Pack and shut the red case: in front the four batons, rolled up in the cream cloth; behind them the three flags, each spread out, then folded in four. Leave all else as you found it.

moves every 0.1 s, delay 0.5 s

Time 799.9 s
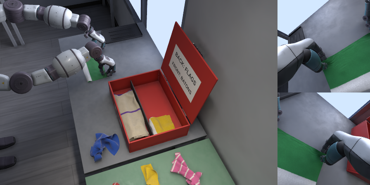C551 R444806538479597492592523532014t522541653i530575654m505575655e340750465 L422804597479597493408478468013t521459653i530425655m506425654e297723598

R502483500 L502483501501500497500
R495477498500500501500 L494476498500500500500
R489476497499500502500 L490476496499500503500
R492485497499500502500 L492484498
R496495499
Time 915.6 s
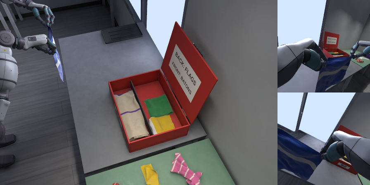C551 R375732512527593525589466531000t519549654i531563655m505563654e332738385 L352731576534560428407534485000t521448651i530431654m506430652e207705660

hold
hold
hold
hold
R497506499499500502500 L496505499500498502500
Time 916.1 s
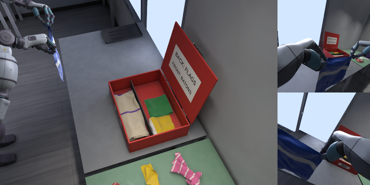C551 R375732513527593525589466531000t519549654i531563655m505563654e332738385 L352731576534561428407534485000t521448651i530431654m506430652e207705661

R493512497498500504500 L493512498500496504500
R490520496497500505500 L490520497500495506500
R490525496497500505500 L489525496501496506500
R494533498497500506500 L492532497501496506500
R500538500497500506500e495510497 L498537499501496506500
R509541502497500505500 L507541503500496506500
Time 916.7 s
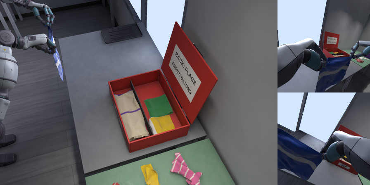C551 R374733512526594524589467531000t519549654i531563655m505563654e331738385 L351732576534561429407533483000t521448651i530431654m506430652e206705661

R516540504498500505500 L515540506500496505500e516512498
R523539508498500505500 L522539508500495505500e522511497
R529537509498501505500 L527536510501495506500e526511496
R532535510497501505500 L530535510501495506500e528513495
R533535511497500505500 L532534511501495506500e530511494
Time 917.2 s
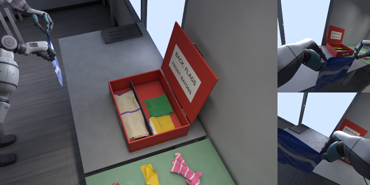C551 R371748511517597519592477533000t519549654i531563655m505563654e329743383 L348747575533565432406523477000t521448651i530431654m506430652e206711661

R533535511498500505500 L531534511501495506500
R532535511498500504500 L531533511501495505500
R532533511498500504500 L531533511501495505500
R533533512498500504500 L532533511501495505500
R535531513498500505500e508505526 L533530512501495506500e533506488
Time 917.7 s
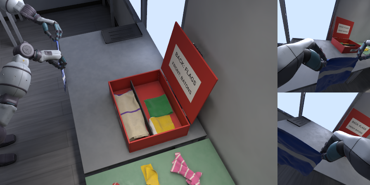C551 R383767515508599515594488533000t519549654i531563655m505563654e330749390 L360766579531568434406514470000t521448651i530431654m506430652e219716659

R536530513498500505500e509502528 L534530512501495506500e534504487
R537526513498501504500e510501530 L536525512501495505500e535503486
R537525513498501504500 L536525512501495505500
R537521513497500504500 L536520512501495505500
R537518513497500504500 L535517512501495506500
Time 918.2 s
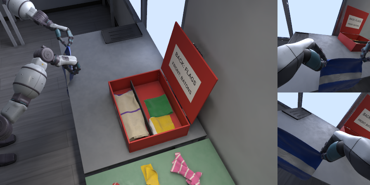C551 R399784520499599511594497533000t519549654i531564655m505563654e333754401 L376783585529572437407505463000t521448651i530431654m506430652e235721654

R535514513498500504500 L533513512501495506500e533500482
R532511512498500504500 L531511511501495506500e530499482
R528509510498500504500 L527509509501495505500e527500483
R524506508497501504500 L522508507501495505500e523501485
R520506507497501504500 L518506507501496505500
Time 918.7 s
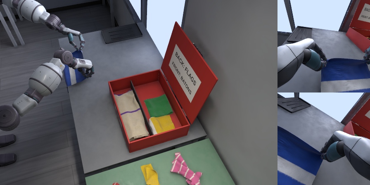C551 R417797526490599506594508533000t519549654i531564655m505563654e338754418 L394795591527575439411496456000t521448651i530431654m506430652e253723646

R516503506497500504500 L514504505501496505500
R509502504 L508502503501497503500
hold
L500499501
hold
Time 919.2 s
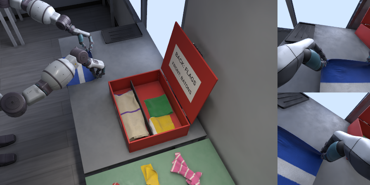C551 R431803531481598502593518532000t519549654i531564655m505563654e342750435 L407800596524578441415487449000t521448651i530431654m506430652e265723638

hold
hold
hold
hold
hold
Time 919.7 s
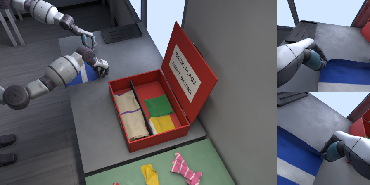C551 R434803532478598500592521532000t519549654i531564655m505563654e343749440 L410801597523579443417485446000t521448651i530431654m506430652e268723636

hold
hold
hold
hold
hold
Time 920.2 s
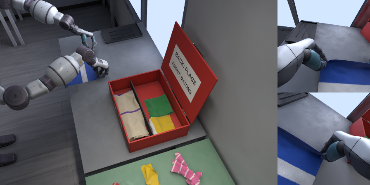C551 R434803532478598500592521532000t519549654i531564655m505563654e343749440 L410801597523579443417485446000t521448651i530431654m506430652e268723636

R505502502498500502500 L503501501499498503500
R510504504496500505500 L506503502498496505500
R514505506494499506500 L509504502498495506500
R513506506494499506500 L508506503499495505500
R511504505494499505500 L508503502499495505500
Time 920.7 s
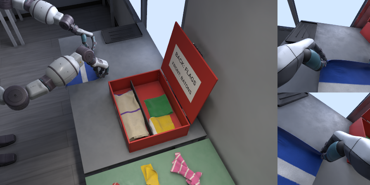C551 R434803532478598500592521532000t519549654i531564655m505563654e343749440 L410801597523579443417485446000t521448651i530431654m506430652e268723636

R509503503495499503500 L506502503499496504500
R505501502497499501500
L501501500500499501500
L500500500
hold
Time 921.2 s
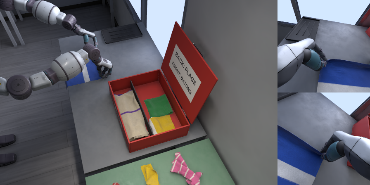C551 R439806534469595491589532531000t519550654i531564655m505563654e344742457 L414803598520579442423476440000t521448651i530431654m506430652e273723632

hold
hold
hold
hold
hold
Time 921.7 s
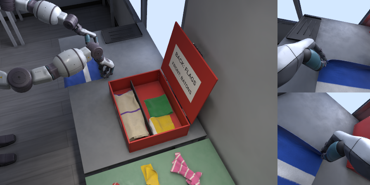C551 R440806534468594489589534531000t519550654i531564655m505563654e344739462 L415803598520579442425474439000t521448651i530431654m506430652e274723631

Rt503513496i498491497m501498499 Lt501496499i500505499m500499501
Rt502502498i499505501m501505500 Lt501503501i500499500m500497501
Rt502493499i499509499m501510500 Lt500509502i500495501m500495502
Rt502491500i500511500m500510500 Lt500510502i500494500
Rt502491501i500512500
Rt500496500i500505499 Li500498500
Rt500499500
Ri500501500
hold
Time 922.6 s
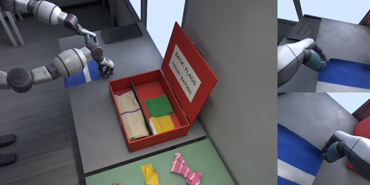C551 R440806535468594489589534531003t521547653i530569655m506570654e344740462 L415803598520579442425474439006t521454652i530428654m506427654e274723631

hold
R503501501501500498500i500501501 L503500501504502502500
R506501502502500495500i500500501 L508501503510505505500
R509502502503500492500 L512501504515507506500e524488480
R510502501504500490500 L514502504517508506500e525487477
